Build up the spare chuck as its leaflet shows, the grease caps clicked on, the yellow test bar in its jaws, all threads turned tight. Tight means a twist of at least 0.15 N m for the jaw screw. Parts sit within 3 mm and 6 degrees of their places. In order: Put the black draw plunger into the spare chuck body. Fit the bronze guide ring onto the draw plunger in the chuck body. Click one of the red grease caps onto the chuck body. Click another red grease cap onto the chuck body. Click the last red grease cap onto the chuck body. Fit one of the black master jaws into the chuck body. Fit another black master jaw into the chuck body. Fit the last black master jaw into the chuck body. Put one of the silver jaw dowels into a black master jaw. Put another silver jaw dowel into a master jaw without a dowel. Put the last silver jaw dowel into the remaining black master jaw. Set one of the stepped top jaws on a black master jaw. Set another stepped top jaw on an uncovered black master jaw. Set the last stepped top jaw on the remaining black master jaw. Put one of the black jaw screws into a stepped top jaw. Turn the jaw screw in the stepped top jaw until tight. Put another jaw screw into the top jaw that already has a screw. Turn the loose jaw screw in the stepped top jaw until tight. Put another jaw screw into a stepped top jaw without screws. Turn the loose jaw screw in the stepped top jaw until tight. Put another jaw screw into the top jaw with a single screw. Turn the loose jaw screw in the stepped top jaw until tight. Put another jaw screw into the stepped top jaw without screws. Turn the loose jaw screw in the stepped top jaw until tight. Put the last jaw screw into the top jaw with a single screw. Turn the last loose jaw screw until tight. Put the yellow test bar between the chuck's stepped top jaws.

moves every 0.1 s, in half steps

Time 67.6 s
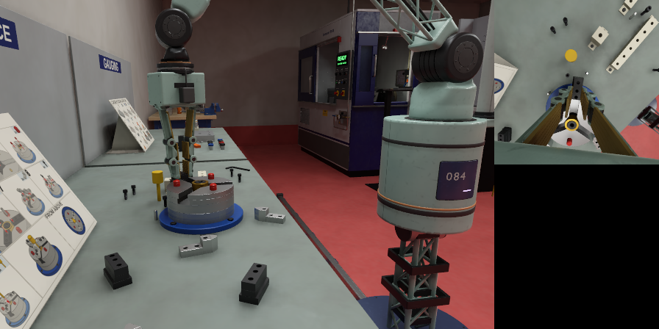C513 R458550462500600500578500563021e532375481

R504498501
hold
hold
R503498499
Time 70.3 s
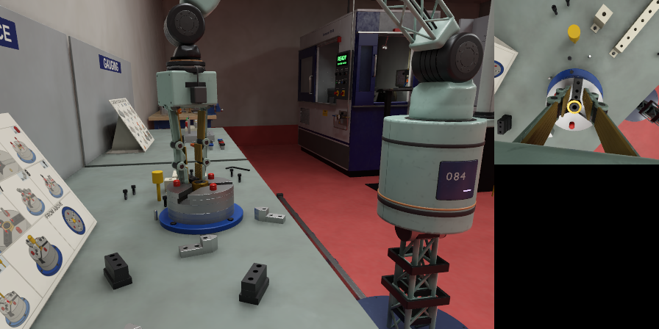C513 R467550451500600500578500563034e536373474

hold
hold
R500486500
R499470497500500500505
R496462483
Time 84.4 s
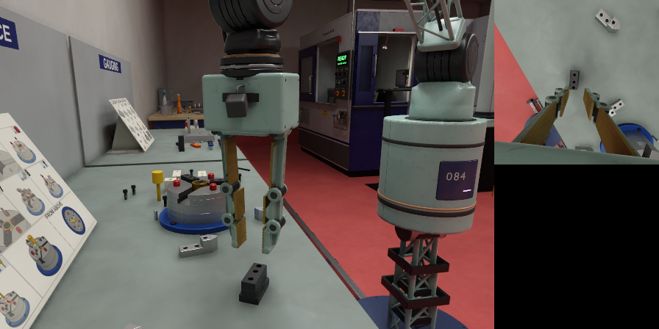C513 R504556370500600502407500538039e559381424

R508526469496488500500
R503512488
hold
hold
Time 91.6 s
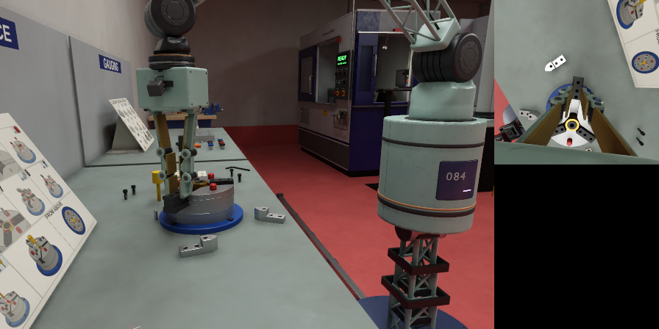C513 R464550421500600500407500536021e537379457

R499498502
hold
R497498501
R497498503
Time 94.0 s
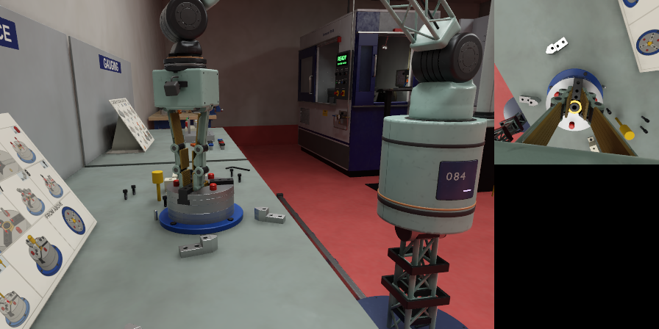C513 R469550434500600500407500536021e538374464

hold
hold
R500500500500500500512
hold
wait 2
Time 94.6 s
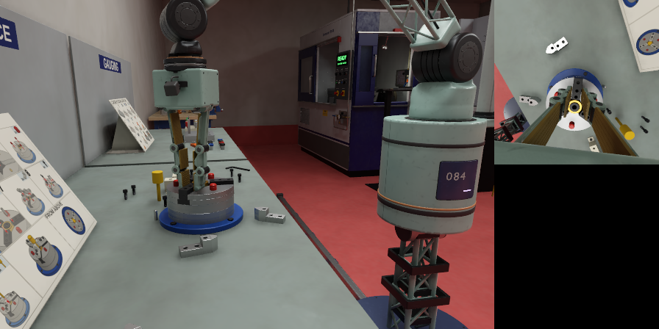C513 R469550434500600500407500536032e538374464

hold
hold
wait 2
R500486500
R501472503500502500491
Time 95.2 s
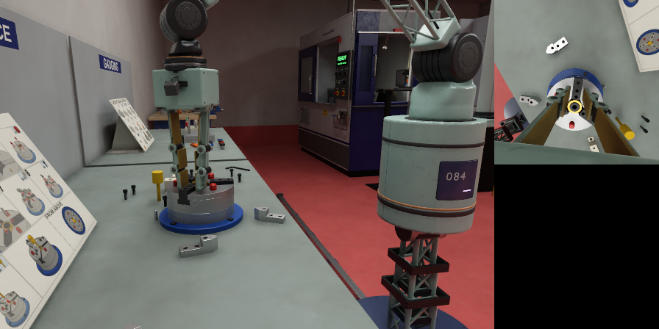C513 R469549434500600500407500536034e539374464

R497464514500504500500
R490470530500506500500
R480476556500512500500
R475478578500518500500
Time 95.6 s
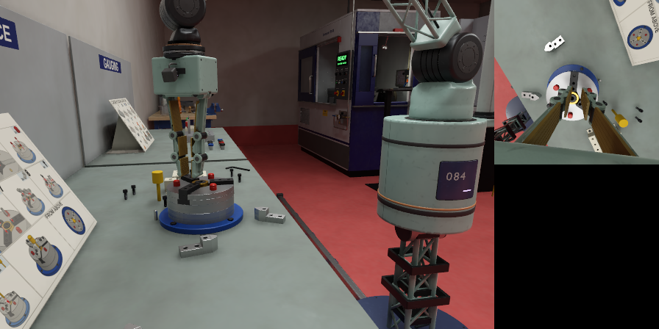C513 R467543440500600500409499541025e541370469

R469484593500522500500
R467494599501524498500
R467508599501524498500
R467522594500522500500
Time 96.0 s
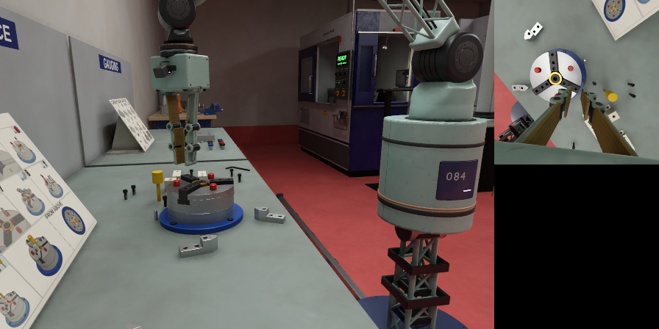C513 R461541460500600499417501555025e537369482

R471538583502520501500
R477554568504516501500
R484570545504512501500
R492574527
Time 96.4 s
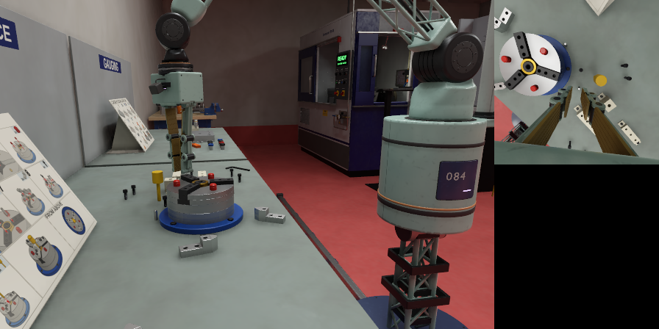C513 R456551475501600499424501565025e529376490

R496560511
R501540503
R503520499501500503500
hold
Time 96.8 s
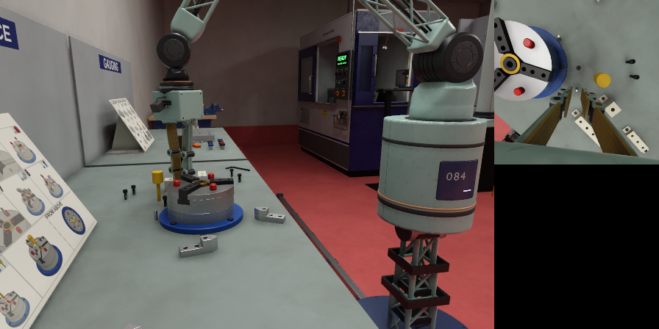C513 R455561476501600500424501566025e524382489

hold
hold
hold
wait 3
R500510500
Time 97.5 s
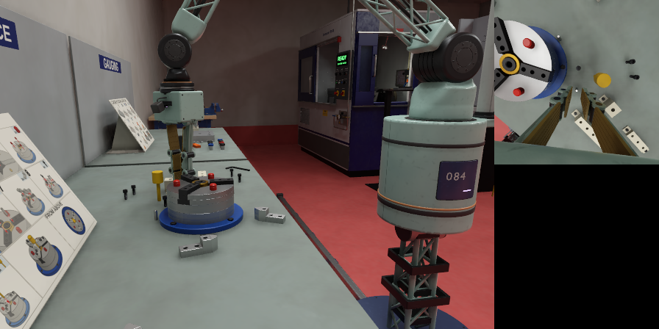C513 R455561476500600500424500566025e525381489

R500522500
R500532500
R500530500
R500522500
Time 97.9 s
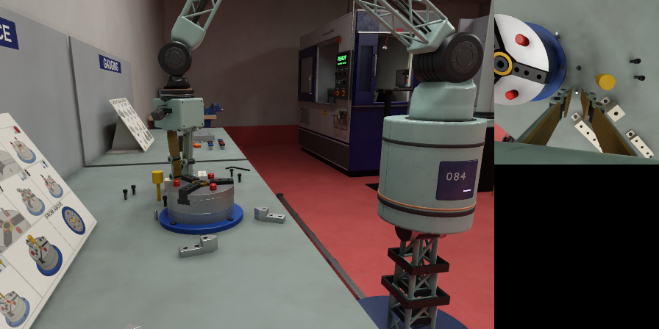C513 R455566476500600500424500566025e522385489

R500512500
hold
hold
hold
R500500500500500500475
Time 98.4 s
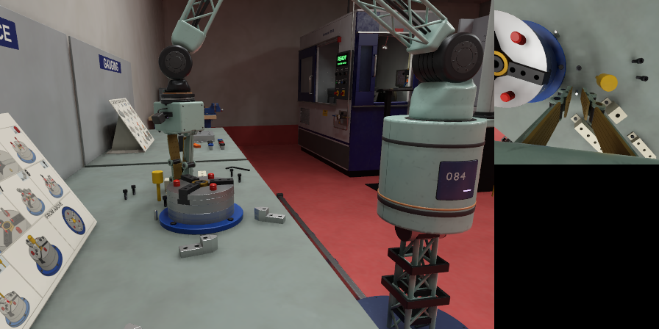C513 R455568476500600500424500566025e521386489

hold
hold
hold
hold
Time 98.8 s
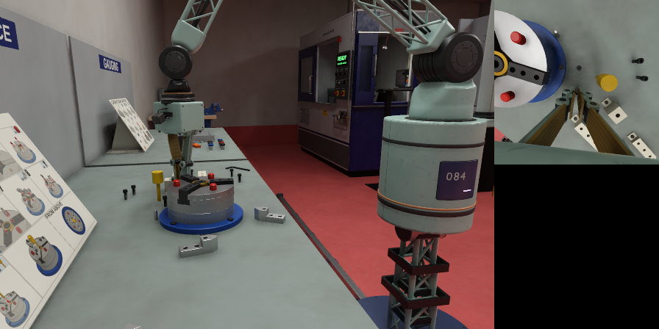C513 R455568476500600500424500566006e521386489

hold
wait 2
R500486500
R501468498
R502440494
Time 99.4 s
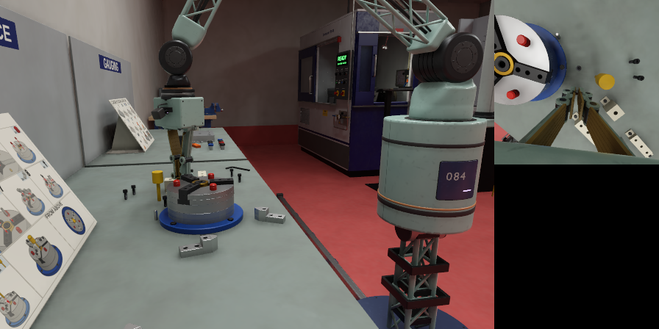C513 R456563476499600500425500566006e523384489

R505420487
R514406471
R522406455
R532424435
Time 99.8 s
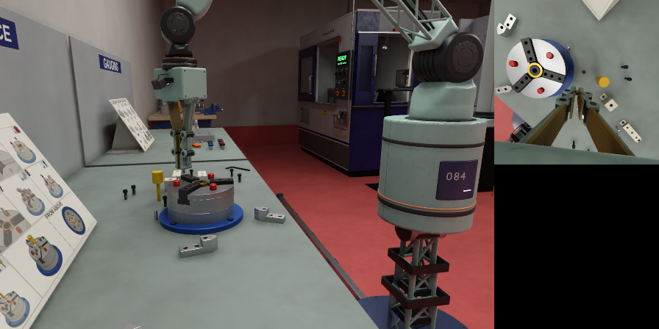C513 R459545469498600500425499566006e533372487

R538444420
R539474412
R538496416
R529514438499500497500
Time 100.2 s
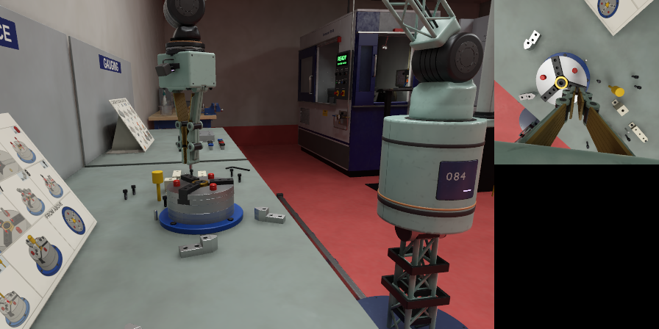C513 R467540452499600501425499566006e541367477

R518518466
R507514488
hold
hold
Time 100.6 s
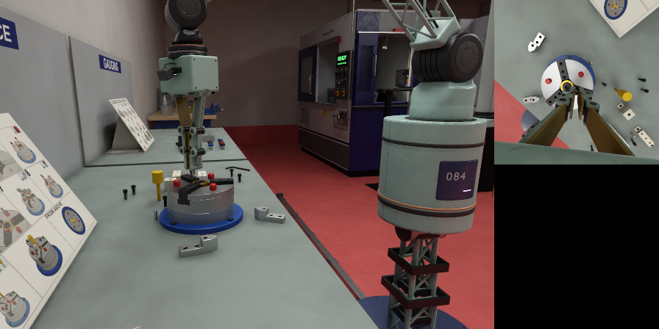C513 R468542449500600500425500566006e541368474

hold
hold
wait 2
R500506500
R501510498
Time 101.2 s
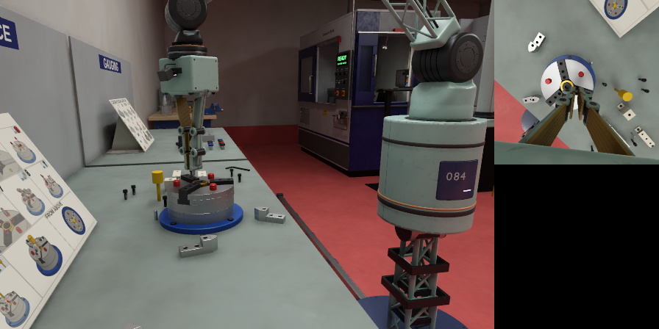C513 R468543449500600500425500566006e540368474

R501512498
R500510500
R500508500
R500508500
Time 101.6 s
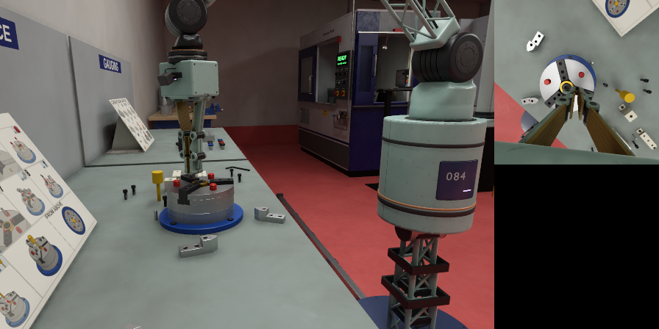C513 R468545449500600500425500566006e539369474

hold
hold
hold
hold
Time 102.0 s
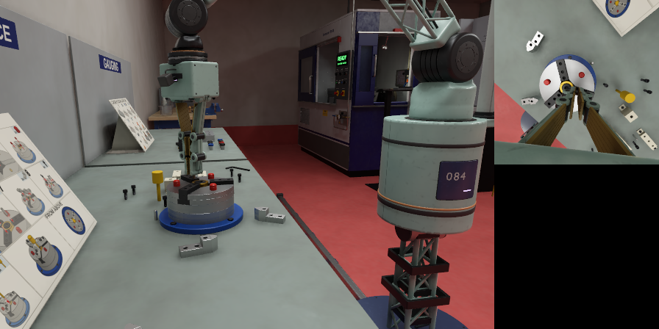C513 R468545449500600500425500566006e539370474

R500506500
R500514500
R500514500
R500510500
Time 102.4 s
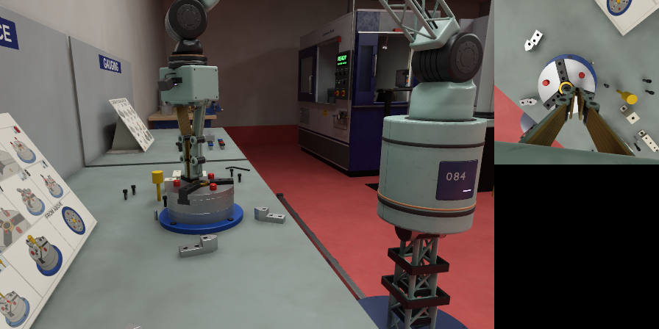C513 R468547449500600500425500566006e538371473

hold
hold
R500502500
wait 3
R500500500500500500511
hold
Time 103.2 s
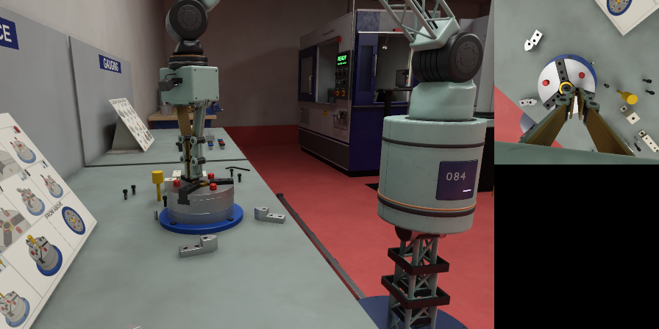C513 R468548449500600500425500566006e538371473

hold
hold
hold
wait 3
R500484500
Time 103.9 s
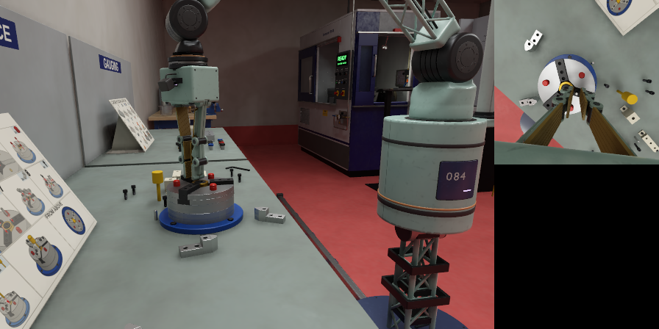C513 R468548449500600500425500566017e538371473

R498470499
R491464496500504500500
R476472490500510500500
R452484479501522498500
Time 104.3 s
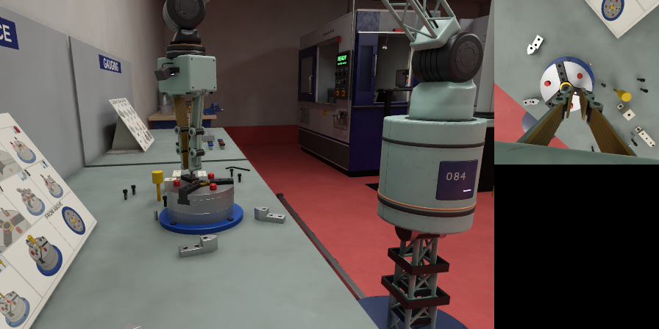C513 R466541448500600500427500568017e540368474

R434496472501530498500
R419514466500534500500
R420526468499534502500
R437530475499528502500
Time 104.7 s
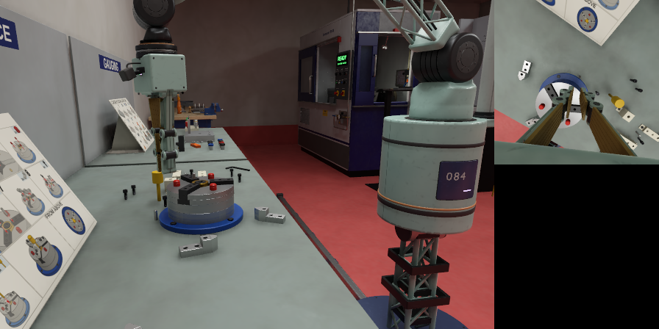C513 R451543442501600501444500583017e532378471

R459534484499518504500
R480540490499508504500
R493546495
R498556499
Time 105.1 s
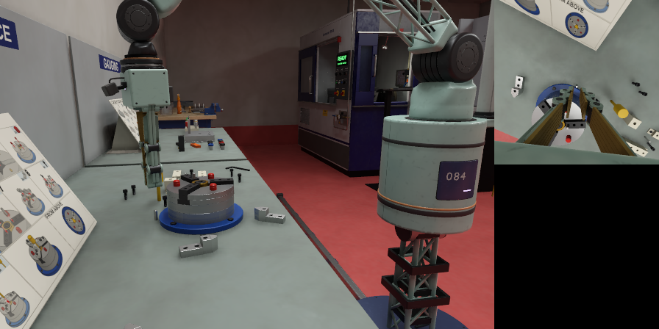C513 R445551440502600501452500588017e526387468

R502556501499500504500
R500548500
R500530500
R500512500
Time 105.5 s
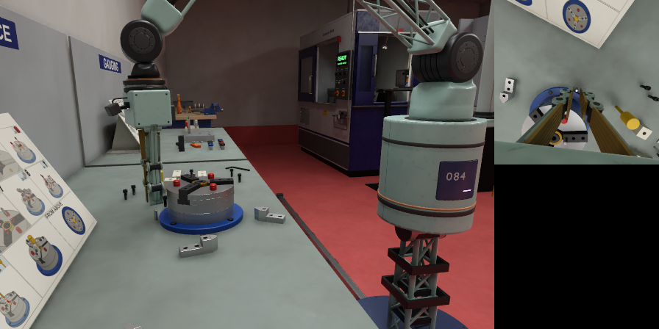C513 R445560440500600500452500588017e523392467

hold
hold
hold
hold
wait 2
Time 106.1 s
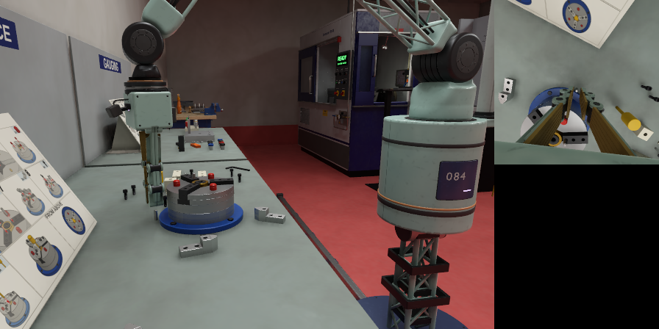C513 R445561440500600500452500587017e523392467

R500510500
R500522500
R500532500
R500530500
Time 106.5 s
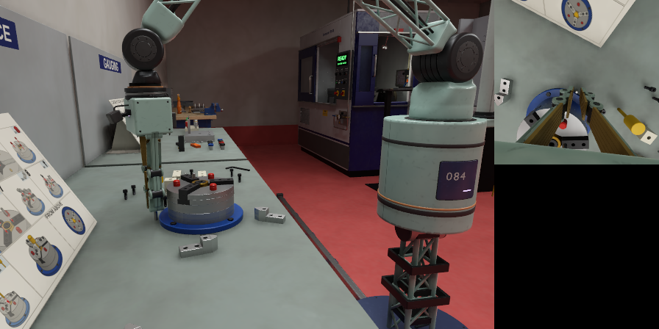C513 R445565440500600500452500587017e521394467

R500520500
R500512500
hold
hold
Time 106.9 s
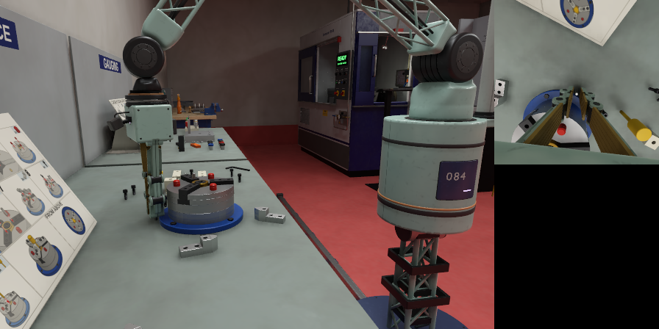C513 R445568440500600500452500587017e520396466

R500500500500500500483
hold
hold
hold
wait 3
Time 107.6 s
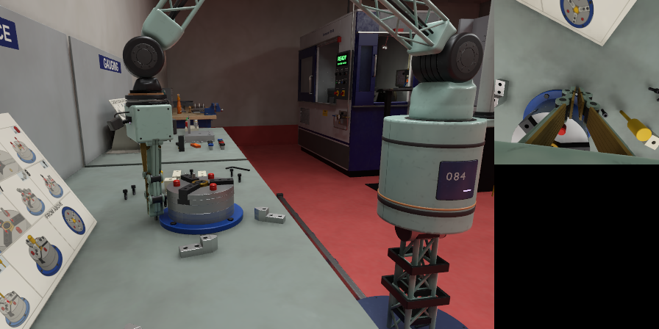C513 R445568440500600500452500587007e520396466

hold
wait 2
R500492500
R500480500
R502458501
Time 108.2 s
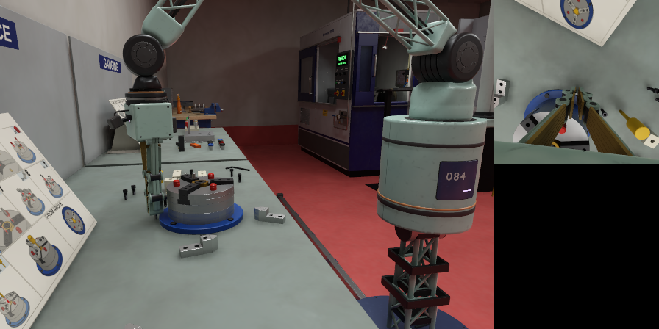C513 R445566440500600500452500587006e521395467

R502442501
R500424500
R500418500
R512418498
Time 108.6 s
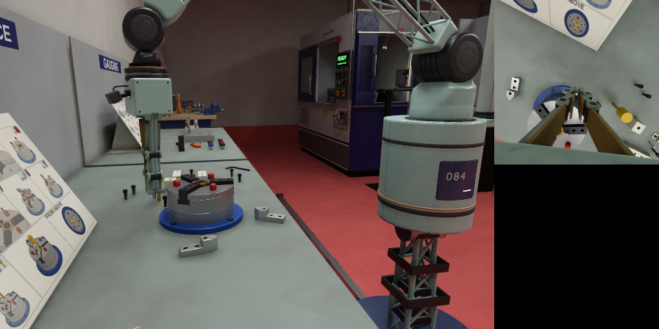C513 R446552440499600500452500587006e527386469

R527428496
R552444493
R574460488
R589484488
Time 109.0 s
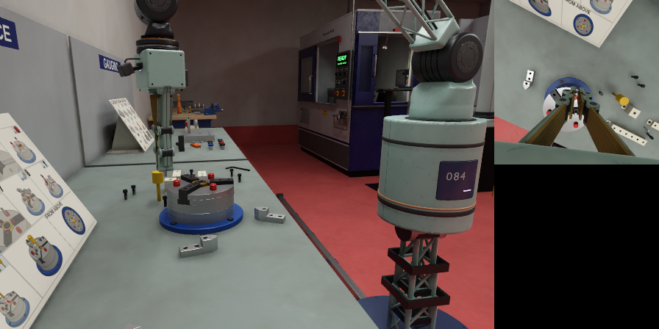C513 R456539438499600500452500588006e537374469

R589502488
R566516492
R536520495
R513514499
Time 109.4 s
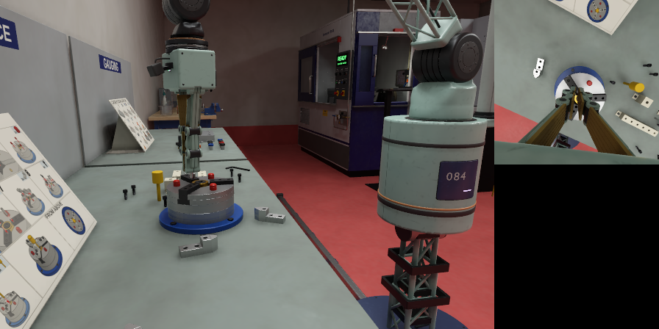C513 R469541437499600500452499588006e543368467

R503508499
hold
hold
hold
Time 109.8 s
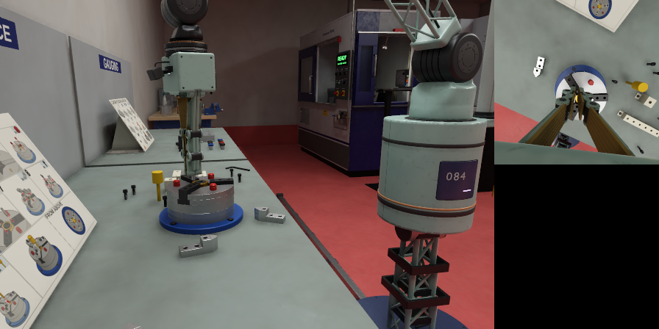C513 R470542436500600500452500587006e542369467

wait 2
R500504500
R500510500
R500512500
R500510500
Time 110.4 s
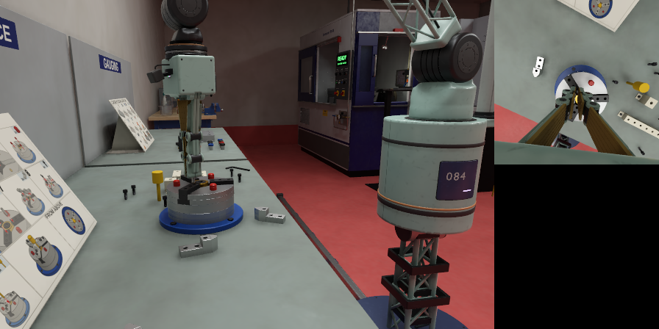C513 R470544436500600500452500587006e541370467

R502508501
R500508500
hold
R500504500
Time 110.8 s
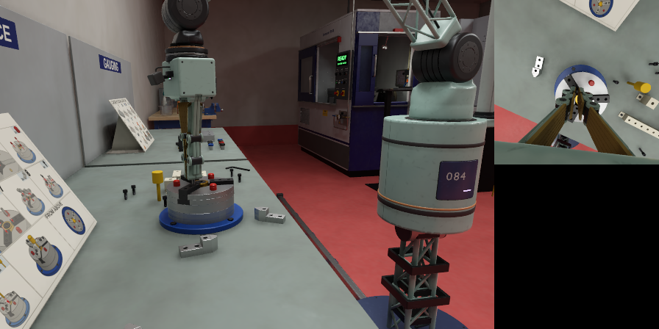C513 R470545436500600500452500587006e541371466

hold
hold
R500500500
R500498500
